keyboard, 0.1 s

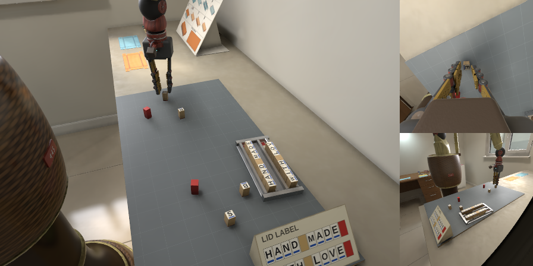R -143 456 799, 0 100 0, 100 0 -6, 28. Camera 522, -1 65 76, 100 2 0

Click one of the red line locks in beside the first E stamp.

> d1 f3 x14
